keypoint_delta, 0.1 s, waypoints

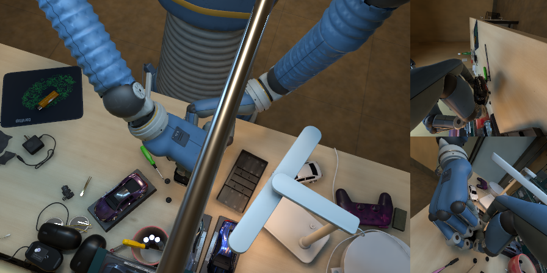R 21 908 367, 0 100 0, 94 0 -35, 0, tips 29 63 176, 33 86 178, 11 70 118, -18 65 106. L 33 922 389, -31 53 -79, 94 8 -32, 32, tips 27 -37 198, 27 -117 199, 11 -72 101, -19 -69 90. Camera 993, 6 90 44, 100 -6 0

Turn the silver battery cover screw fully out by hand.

R499499500501500501501500501t500502499i500497499m500499496r500500496 L500499500485500505514502496t502473494i503528494m500500500r500500500
